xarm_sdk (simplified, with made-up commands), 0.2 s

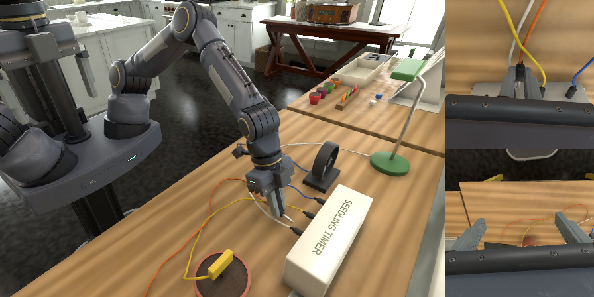R 354 -131 349, 0 0 -100, 0 100 0, 110. L 675 122 52, 34 -7 -94, 21 98 0, 13. Base. Camera 833 -281 529, -51 64 -58, 80 60 -3
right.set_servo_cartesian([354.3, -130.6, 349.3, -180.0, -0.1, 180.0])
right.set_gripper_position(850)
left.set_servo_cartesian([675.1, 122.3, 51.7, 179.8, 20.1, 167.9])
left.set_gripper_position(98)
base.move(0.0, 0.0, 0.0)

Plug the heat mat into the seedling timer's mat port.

right.set_servo_cartesian([354.2, -130.8, 349.3, -180.0, -0.2, 180.0])
left.set_servo_cartesian([680.7, 86.6, 70.0, 179.9, 20.1, 172.2])
left.set_gripper_position(4)
base.move(0.1, 0.0, 0.0)
